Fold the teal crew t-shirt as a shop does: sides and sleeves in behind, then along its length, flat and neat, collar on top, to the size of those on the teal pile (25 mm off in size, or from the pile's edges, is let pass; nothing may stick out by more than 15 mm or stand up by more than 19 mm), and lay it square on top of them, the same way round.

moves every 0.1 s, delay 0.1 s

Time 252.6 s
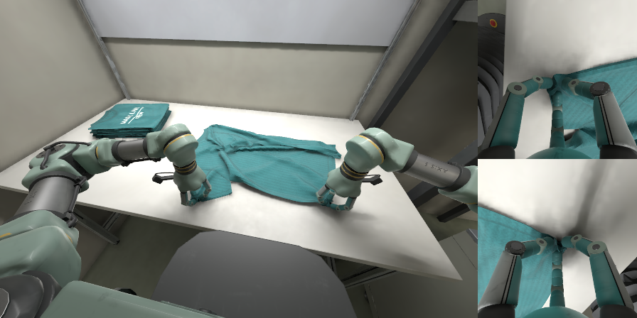C544 R578619322500600501452500412023t500481645i518510646m484509645e632564276 L465619327500600500437500577023t500519645i518490646m484490645e397571317

Rt500491503m491506503 Lt500508503
R500502499t500492503 Lt500507502m492496502
Rt500500501i496498499m502500500 L499502500t500499500i498501499m501501500
Rt500510497i486492494m513493495 Lt500491497i488507495m511507495
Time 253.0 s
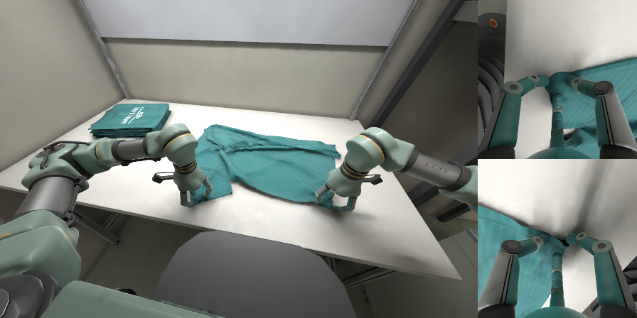C544 R578619322500600501452500412032t500477646i522513647m480512646e632564276 L465619327500600500437500577031t500523646i521488646m480488646e397571317

R500502499t500518492i476486487m523487487 Lt500484493i479512489m520512489
Rt500519490i477486485m524486485 L500501499t500481490i476514485m524514485
Rt500514493i484491490m517490489 Lt500484491i480512486m520512486
R499500498t500509496i489494494m511494494 L500499498t500489495i486508492m514507492
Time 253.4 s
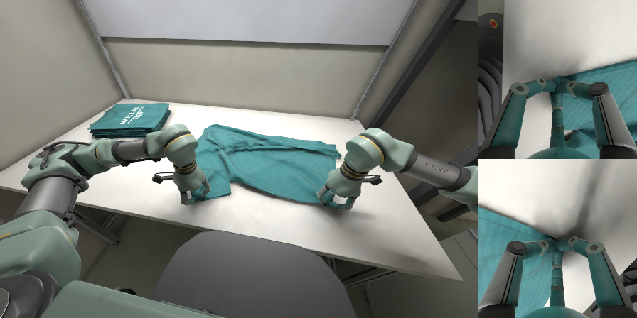C544 R578620322500600500452500412003t500489642i508504640m493504640e632564276 L465620326500600500437500577003t500511641i508496640m493497640e397571316

Rt500506498i492496497m509496497 L500500498t500491496i488506494m511505494
R500501499t500505499i494497498m507497498 L500502499t500493497i490505495m510504495
R500502499t500502499i497499499m503498499 L500502499t500495498i493503497m507503497
Rt500501500i499500500m501500500 L500502499t500498500i497501499m503501500
Rt500499501i501501501m499501501 Lt500500501i500499501m500499501
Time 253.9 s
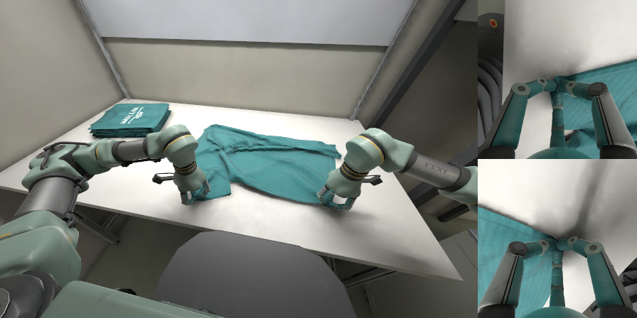C544 R578620322500600500452500412006t500488643i510505643m491505643e632564276 L465620327500600500437499577005t500511643i509495643m492496642e397571317

Rt500498502i502502502m498502502 Lt500502502i501498502m499498502
Rt500501501i498500500m502499500 Lt500499500i497501499m503501499
Rt500501500i497499499 L500502499t500498500i496502498m504502499
R500502499t500506497i491495495m508495495 Lt500493497i489506494m510506494
Rt500510495i487492492m513492492 Lt500488494i484509489m516509489
Rt500516491i479488485m520488485 L500501499t500481488i475514480m524513480
Rt500521487i474485479m525485479 Lt500479487i474515478m526514478
Rt500522485i473484476m527484476 Lt500478486i473515477m527515477
Rt500522485i472484476 Li473516476
Rm528484476 L500502499t500478485m527515476
Rt500522485
hold
L500501499
hold
Lm527516476
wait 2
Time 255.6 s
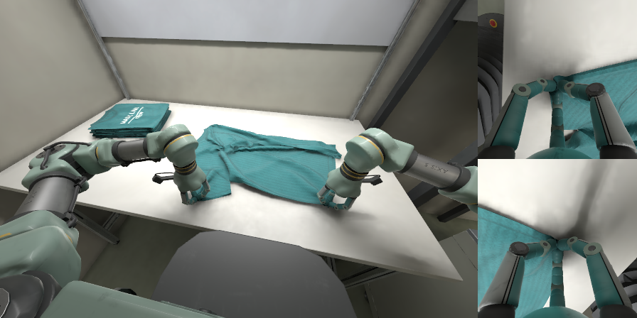C544 R578620322500600500452500412002t500490643i508504643m493504642e632564276 L465620327500600500437500577002t500509643i508495642m493496642e397571317

R501501499 L500499498
R502500498 L500496498501500500500
R504498497501500499500 L500491499502500499500
R507496497503500499500 L500485500503499499500
R510493496504500499500 L501478500504500499500
R512490496505500499500 L501473500505500499500
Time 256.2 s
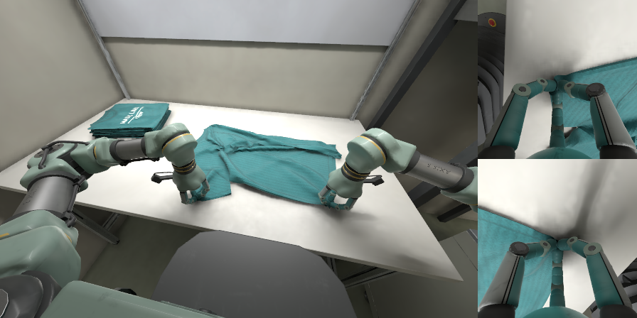C544 R580619321500600502452502412002t500490643i508504643m493504643e633563274 L465617326501600502436499577002t500509643i508495642m493496642e397569316

R514487496506500499500 L502467502506500499500
R515485496507500499500 L501463504507500499500
R516483497508500499500 L502458506508500499500
R517481498509500498500 L502455507508500498500
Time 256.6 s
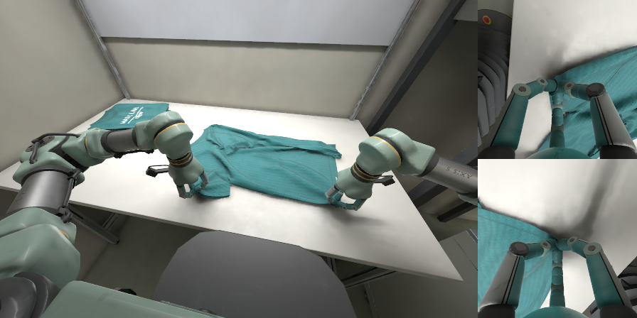C544 R584615321501600509452508413002t500490643i508504643m493504643e637561268 L466606328502600509436494577002t500509643i508495642m493496642e397562318

R517479501509500498500 L503454509509500498500
R516477503510500498500 L503454512509500498500
R514476505510500498500 L503456514509500498500
R513476506510500498500 L503456516509500498500
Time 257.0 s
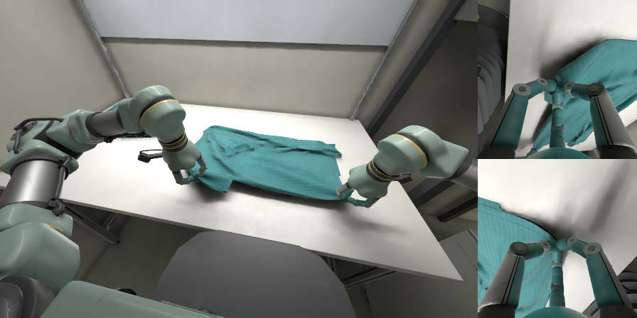C544 R590609322503598519452519414002t500490643i508504643m493504643e640558262 L467592332504598519436487576002t500509643i508495642m493496642e398552319

R511475507509500498500 L504458518510500498500
R510475509509500498500 L504458519510500498500
R510474511509500498500t500523485 L504460521510500498500
R509473514510500498500m528484475 L504461522510500498500
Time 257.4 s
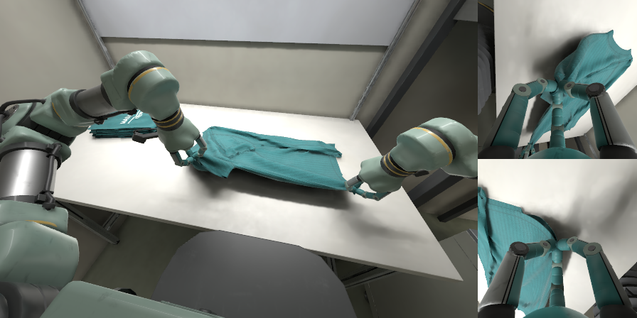C544 R594601325505595530453529417002t500490643i508504643m493504643e641555259 L468578338506595530436481574002t500509643i508496642m493496642e399544319

R508473516510500498500 L505462524510500498500
R507473517510500498500 L505463526510500498500
R506472518509500498500 L505463528510499498500
R506472520509500498500 L505464529510499498500
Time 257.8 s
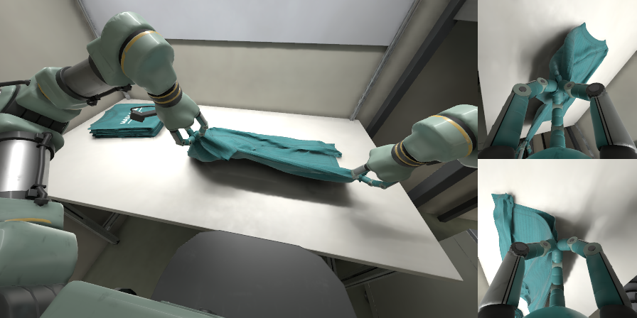C544 R597591331508591541454540421002t500490643i508504643m493504643e641552259 L470564348508591541435473571002t500509643i508496642m493496642e401537319

R505471522510500498500 L506465530510500498500
R505471524510500498500 L506466531510500498500
R504471525510500498500 L506467532510500498500
R505470527510500498500 L506467534510500498500
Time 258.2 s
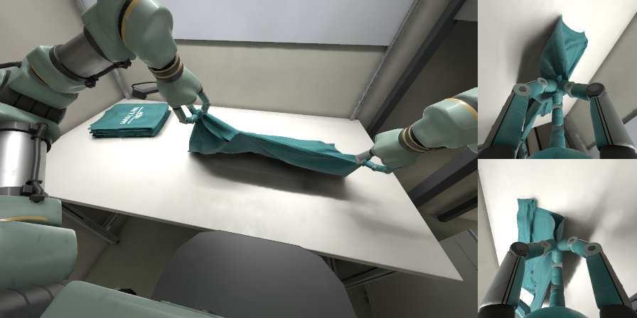C544 R599583339509586549455548425002t500490643i508504643m493504643e640550261 L472554358510586549435468569002t500509643i508496642m493496642e404531320

R504470529510500498500 L506468535510500498500
R504470530510500498500 L506468536510500498500
R504470532510500498500 L507468537511500498500
R505470533510500498500 L507469538511500498500
